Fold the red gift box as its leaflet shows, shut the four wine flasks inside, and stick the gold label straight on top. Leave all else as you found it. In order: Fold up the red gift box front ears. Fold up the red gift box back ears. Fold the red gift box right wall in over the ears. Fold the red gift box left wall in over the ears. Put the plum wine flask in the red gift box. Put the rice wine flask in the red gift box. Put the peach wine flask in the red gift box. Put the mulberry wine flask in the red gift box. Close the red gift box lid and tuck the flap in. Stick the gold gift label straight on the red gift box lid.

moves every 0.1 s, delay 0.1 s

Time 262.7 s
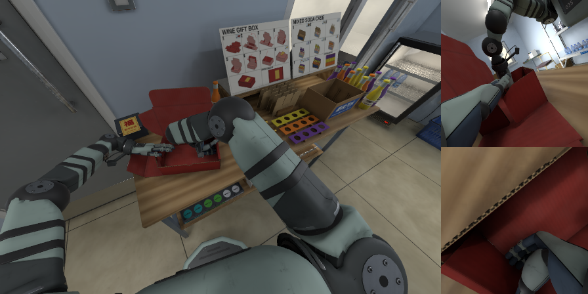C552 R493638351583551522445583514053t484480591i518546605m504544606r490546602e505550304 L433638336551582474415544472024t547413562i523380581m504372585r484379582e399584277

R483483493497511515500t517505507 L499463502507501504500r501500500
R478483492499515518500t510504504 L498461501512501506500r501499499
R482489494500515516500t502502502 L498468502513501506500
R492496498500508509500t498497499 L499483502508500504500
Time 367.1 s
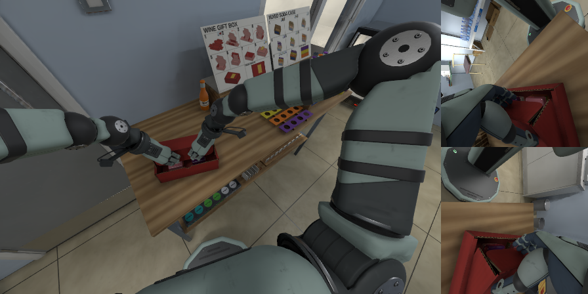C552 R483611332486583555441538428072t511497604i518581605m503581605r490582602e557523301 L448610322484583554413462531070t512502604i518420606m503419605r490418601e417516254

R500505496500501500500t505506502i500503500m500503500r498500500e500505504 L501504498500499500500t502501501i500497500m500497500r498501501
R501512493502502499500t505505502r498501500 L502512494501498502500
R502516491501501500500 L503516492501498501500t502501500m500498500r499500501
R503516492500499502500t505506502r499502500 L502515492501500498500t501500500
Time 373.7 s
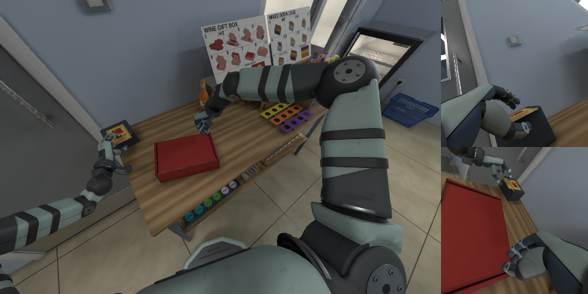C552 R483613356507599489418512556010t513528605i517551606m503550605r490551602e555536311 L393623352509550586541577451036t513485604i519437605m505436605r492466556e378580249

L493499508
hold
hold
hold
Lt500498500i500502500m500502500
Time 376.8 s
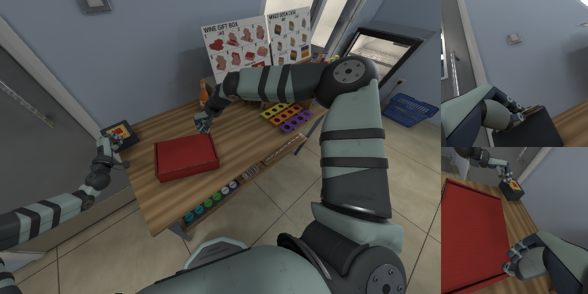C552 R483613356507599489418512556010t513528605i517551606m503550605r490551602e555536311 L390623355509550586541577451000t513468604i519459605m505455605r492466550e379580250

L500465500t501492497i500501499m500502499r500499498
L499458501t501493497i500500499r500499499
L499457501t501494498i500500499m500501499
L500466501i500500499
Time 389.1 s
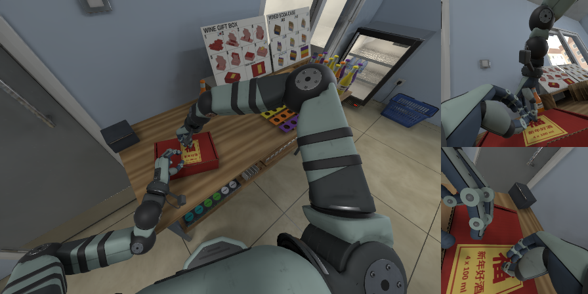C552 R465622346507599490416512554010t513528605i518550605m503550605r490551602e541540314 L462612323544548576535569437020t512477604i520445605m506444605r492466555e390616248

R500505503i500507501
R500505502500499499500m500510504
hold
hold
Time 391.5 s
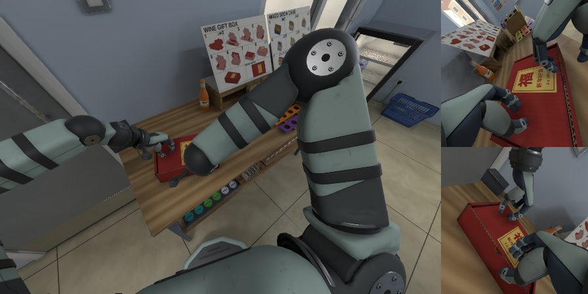C552 R474619320497600507460493591031t513518605i517561606m503561605r490561602e531525300 L446621334508599493451498413020t512477604i520444605m506444605r492466555e389556263

R502502499 L501508499
L501508498m499498502
L500508498t500501501i500498501m499496503
Lt501497500i500499501m500498502
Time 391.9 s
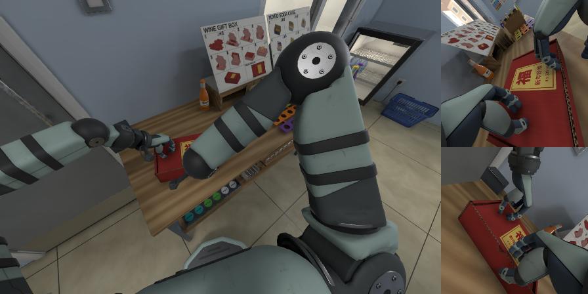C552 R474620319498600507460493592031t513518605i517561606m503561605r490561602e529526301 L446622335507600494451499413019t512477604i520446604m505447603r492466555e389557264

Lt501492499i500502500m500500501r500500498
Lt502489497i500504499m500503500
Lt501491498i500503499m500502500r500500497
Lt500505501i500498501m500496502r500500499
R499499500 Li500496502m500494503r500500502
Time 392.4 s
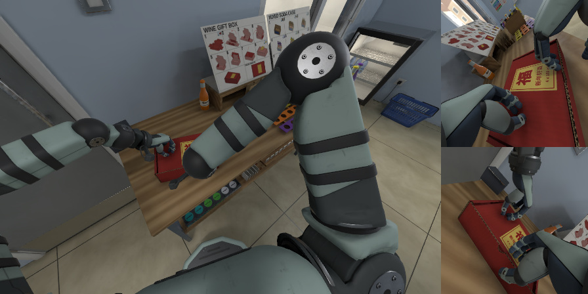C552 R474621320498600507460493592031t513518605i517561606m503561605r490561602e529526301 L447622335508600495450499413007t514469602i520448604m505449603r492466553e389557264

Li500495502m500493503
Lt499505501i500495501m500493503
Lt500502500
Lt500501500m500493503
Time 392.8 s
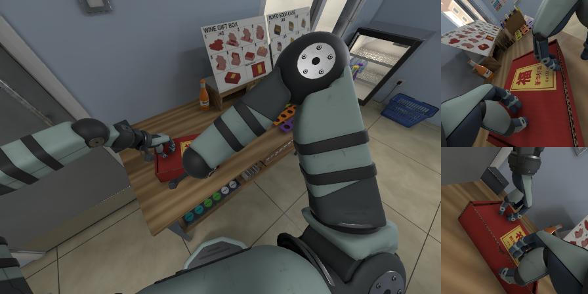C552 R474620320498600507460493591031t513518605i517561606m503561605r490561602e529526301 L447622335508600495450499413018t513476604i519446605m505447603r492466555e389557265

R500501500 Li501496501m500493504
R500504500 Lm501492504
R499507500
R499508500 Li501495501m501491504
R500507500 Lm500491505
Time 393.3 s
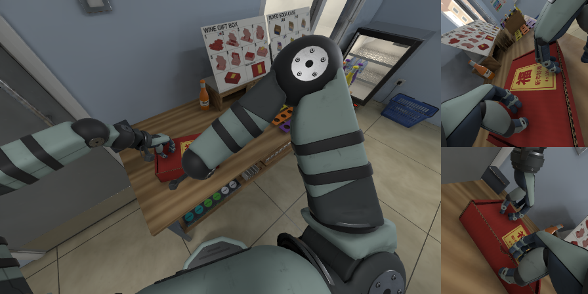C552 R474622320498600507460493591031t513518605i517561606m503561605r490561602e528527302 L446622335507600495451499413018t513477604i520445605m505447604r492466555e389557265

R501505500 Lm500490505
R502505500 Li500496501
Lm500490505
Rm500501500 Li500498501m500489505
Li500499501
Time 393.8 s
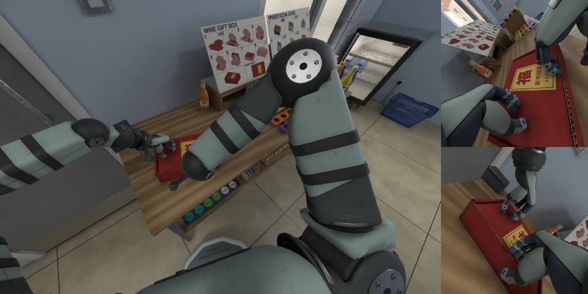C552 R473623320497600508460491591030t513518605i517560605m503560605r490561602e527528302 L446622336507600495451499413020t513477604i520442606m505446605r492466555e389557265

Lm500488505
R502505500498499500500
R504505501497498503500i501500500 Li501500500m501487505
R506504503497497505500m500501501 Li500501500
R506504504 Lm501486504
R505504505499499501500
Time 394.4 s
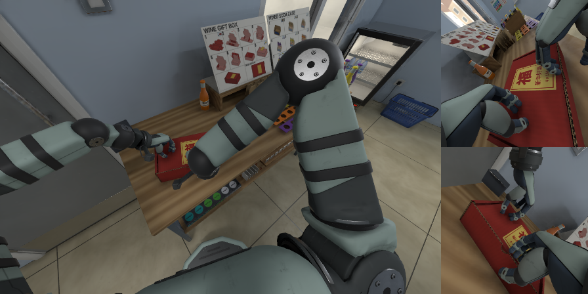C552 R474623321492600506458491590030t513518605i518560605m504560604r490561602e532528305 L446622336507600495451499413020t513477604i520443606m505446605r492466555e389557265

R503504504i499500500m499503502 Li500501499
R503504504m499505502 Lm500485504
R504504505i499501500 Li499503499m500485505
R504504505m499507503
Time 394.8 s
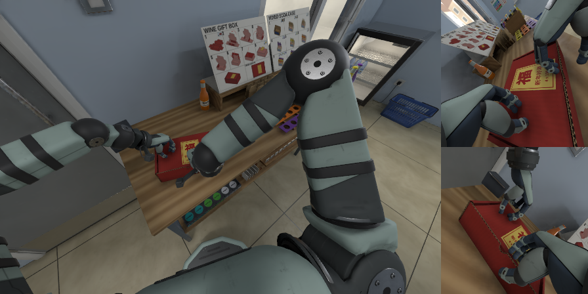C552 R474623322491599506457491590028t513518605i518559605m504557604r490561602e534529306 L446622336507600495451499413020t513477604i520443606m505446604r492466555e389557265

Ri500503501 Li500501500m500485505
R503504504i500504501m499509503
Ri500505501 Lm501485505
Rm499510504 Lm501484505
Ri500506501m498511504
R503505504i500507501m498512504
R503505505i500507501m498513504
R503506506i500508501m499514504
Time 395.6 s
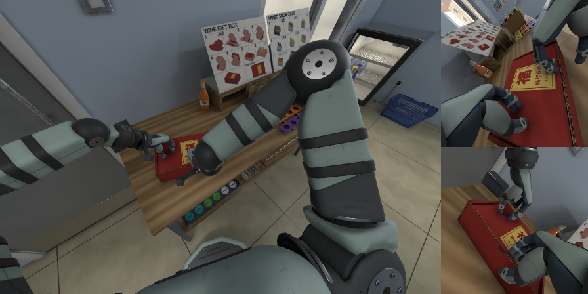C552 R475623323491599506457491590027t513518605i517558605m503557604r490561602e535529307 L446622336507600495451499413020t513477604i520445605m505445605r492466555e389557266

R502506507
R502507505i501500500m499513503 Lm500485505
R502507505i500496500
R502507504m499515504
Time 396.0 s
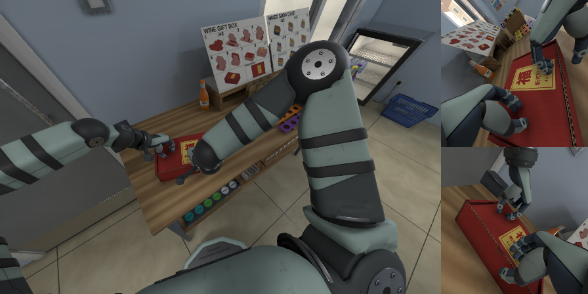C552 R474623324491599506458490590031t513518605i518565606m503558604r490561602e535530307 L446622336507600495451499413020t513477604i520445605m505444605r492466555e389557265

Ri500496499
Ri500496499m500514504
hold
Rt500503500i500497500m500504503r500498500 Lm501485505
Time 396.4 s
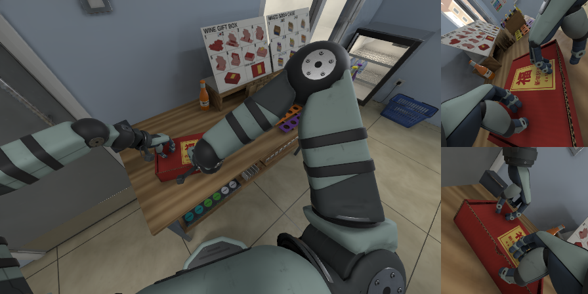C552 R474623325491599507458490590030t513518605i518560605m503560604r490561602e535530307 L446622336507600495451499413020t513477604i520445605m505444605r492466555e389557266

R502505502t500506500i500496500m500497501r500494500
R502502502i500496500m500492501r500495500
R503498501498499499500t500505500i500496500m500496501r500495500
R503495501497496498500t500505499i500496500m500496500r500495500e515501504
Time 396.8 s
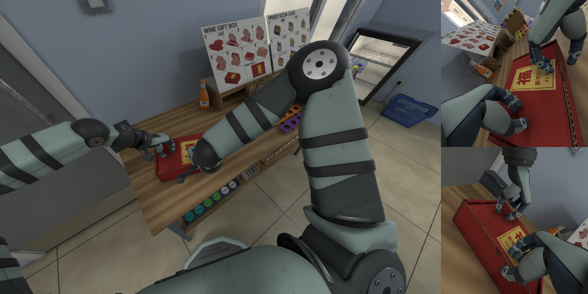C552 R475623325491599506458490590022t513522605i518556605m503558605r490557602e536529306 L446622336507600495451499413019t513477604i520445605m505445605r492466555e389557265

R502494503496491498500t500504500i500496500m500496500r500495500e523503507 Lm500483505
R502495505496487497500t500507498i500497499m500497499e526504507
R502496506496485496500t500499500i499500500m500500501r500499500e525505506 L500510498
R501497506495484495500t499500500i499500500m500499500 Lm501482505
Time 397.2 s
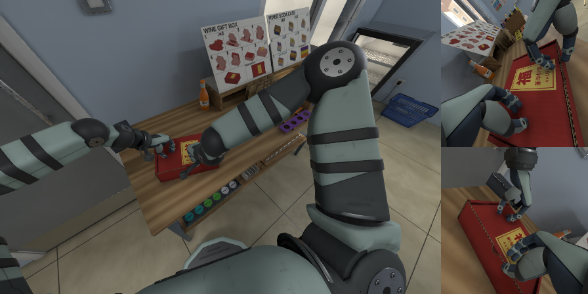C552 R475621325493600502450495586013t513527604i518552605m503553605r490552602e543530308 L446622335507600495451499413019t513477604i520445605m505445605r492466555e389557265

R501497506495483495500t501514495i499492497m500495498
R501497506495483496500t500500501i500499501m500498500
R501497506495484496500t501507498i500497499m500497499 Lm501482505
R501499505496485496500t500492502i501504501m500502501 Lm500481505
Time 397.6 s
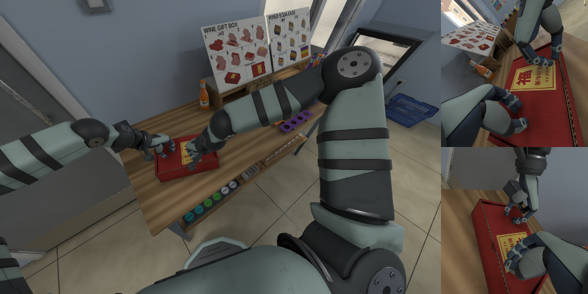C552 R476620327501600493429506570000t513535602i517547604m503549604r490551602e551532309 L446622335507600495451499413019t513477604i520445605m505445605r492466555e389557265

R500502503497489497500t500495501
R500506501498493499500i501502501
R501508500
R501508500
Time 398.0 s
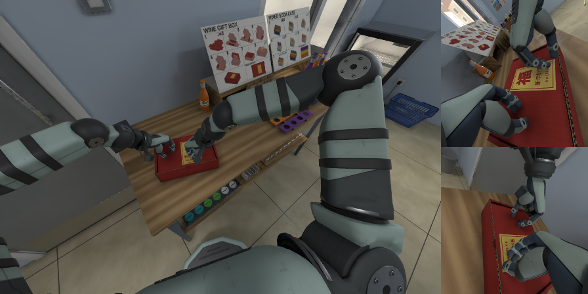C552 R476620328507599489419512557009t513529604i518551605m503551605r490551602e553534311 L446622335507600495451499413019t513477604i520445605m505445605r492466555e389557265

R500507500 Lm501481504
R500504500
hold
Rm500501501 Lm501481505
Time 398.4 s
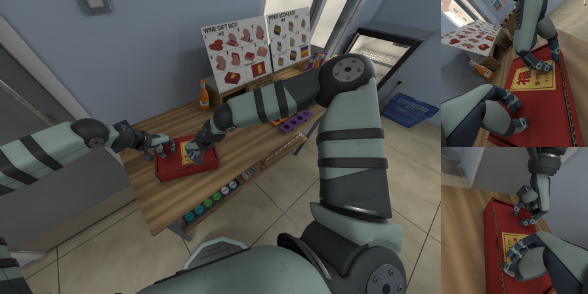C552 R476623328507599489418511556009t513528604i518550605m503550604r490551602e552535312 L446622335507600495451499413020t513477604i520445605m505444605r492466555e389557265

hold
Ri499501500
R501503500i499501501
Rm500502502
R501504499i500502501
R500505499
R497506498499500499500
R491506496m500504502
R485505494i501504501
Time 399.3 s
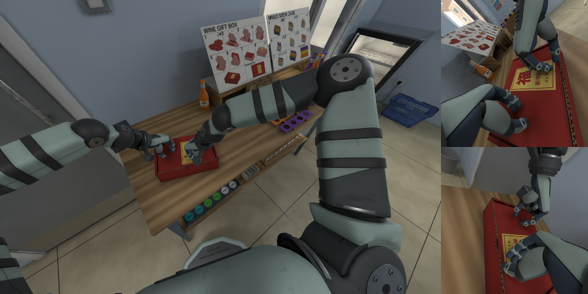C552 R475623329506599490418511556008t513528604i517548605m503548604r490551602e551535312 L446622335507600495451499413020t513477604i520445605m505443605r492466555e389557265

R481505493i501506502m500507503
R481505496i501507502
R485505505m500508503
R489505514i501508502m500509503
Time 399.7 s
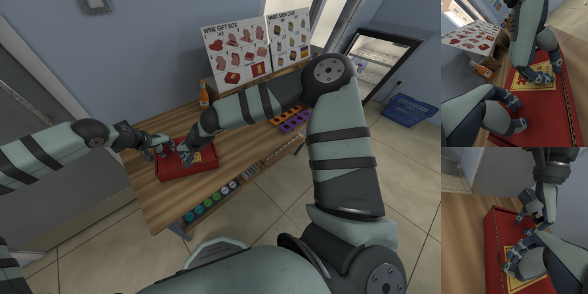C552 R468623327507599489418512556007t513528604i517547604m504547604r490551602e544535312 L446622336507600495451499413020t513477604i520445605m505443605r492466555e389557265

R493504522i501509502e494510506 Lm500483505
R496504526m499509503 Lm500484505
R497505527i500509502m499509503
R497505527 Lm501485505
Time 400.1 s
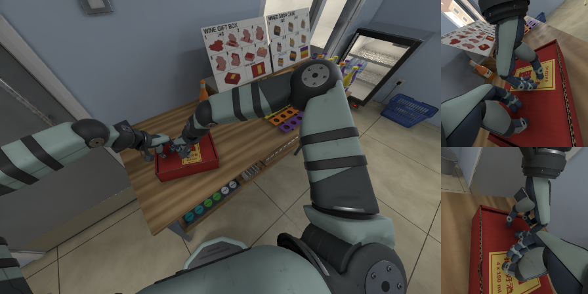C552 R464623336507599489418512556010t513528604i518550605m504550604r490551602e542538314 L446622336507600495451499413021t513477604i520445605m505443605r492466555e389558265

R498505527m499508504
R501505525 Lm501485505
R510505519
R519506512 Lm501486504
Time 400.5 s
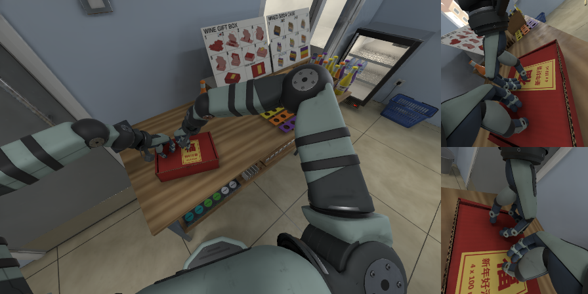C552 R463622344507599489418512556011t513528604i518552605m503551605r490551602e539540315 L446622336507600495451500413020t513477604i520445605m505443606r492466555e389558265

R524507506m500507503
R524508499i500501500m500505502 Lm500486504
R519508488i500498500
R513509479i500496499m500501501
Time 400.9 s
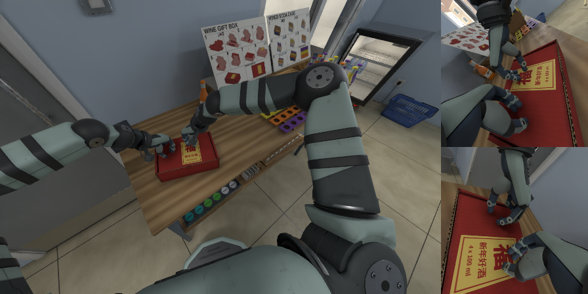C552 R470622347506599490418510556016t513528604i518557607m503555606r490551602e546540314 L446622336507600495451500413020t513477604i520445605m506443606r492466555e389558265

R510509474i500495499 Lm500486505
R508509474i500495499m500499501e507500499
R507508479e505501500
R505507485m500501502e502502501
